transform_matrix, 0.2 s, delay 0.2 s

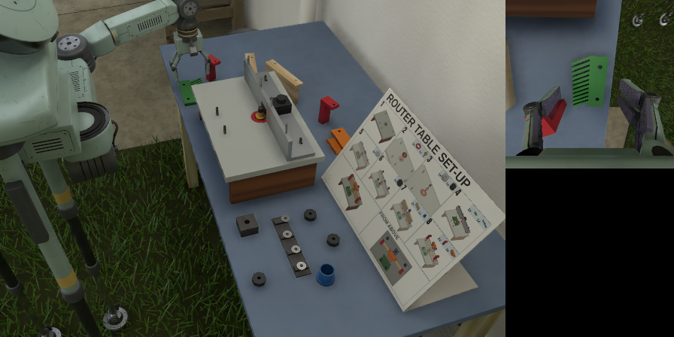R 557 481 91, -1 -1 -100, -100 -1 1, 95. Base. Camera 344 -894 1030, 21 67 -71, 96 -29 1
matrix: 0.012 -1.000 -0.006 0.557 -1.000 -0.012 -0.008 0.481 0.008 0.006 -1.000 0.091; gripper: 0.095
base: 0.000 0.000 0.000

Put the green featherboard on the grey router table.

matrix: 0.012 -1.000 -0.003 0.558 -1.000 -0.012 0.000 0.497 0.000 0.003 -1.000 0.070
